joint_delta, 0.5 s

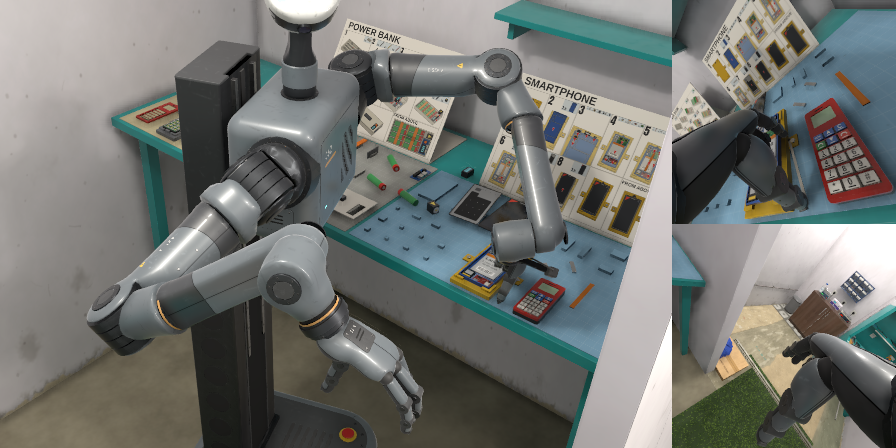R joints -36 55 63 136 83 -88 8, 351 -495 254, 0 0 -100, 100 0 0, 96, tips 17 -13 122, 29 106 123, 6 107 125, -18 107 121. L joints 97 32 -112 85 -89 95 -30, 487 114 29, -12 10 -99, -11 -99 -9, 58, tips 17 5 124, 28 -97 125, 6 -44 75, -13 -41 66. Torso joints 667. Base. Camera 519 -1188 1026, -25 78 -57, 95 32 2

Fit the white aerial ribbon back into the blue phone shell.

R500501499500499500501500t500500500i500500500m500500500r500500500 L490495497493496494500499t500500500i500500500m500500500r500500500 B500500500
